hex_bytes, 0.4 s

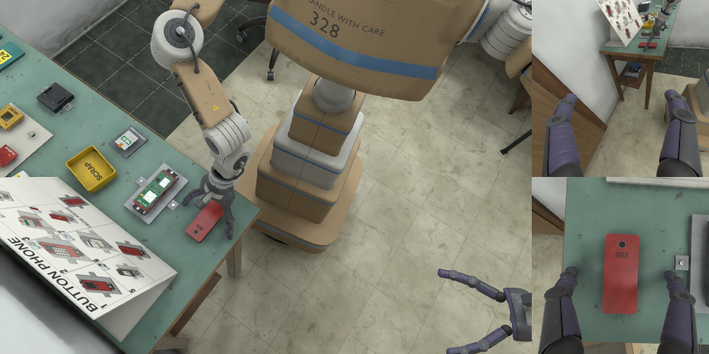R -88 934 297, -25 91 -34, -81 -1 58, 126, tips 0 -72 147, 0 74 147. L 403 739 59, -89 45 7, 15 15 98, 126, tips 0 75 146, 0 -74 147. Base. Camera 951, 6 91 41, 100 -7 0

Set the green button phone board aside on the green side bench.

8188047D880080080026D8008AC8048007648018038057FD800800800000800800800800800800800800800
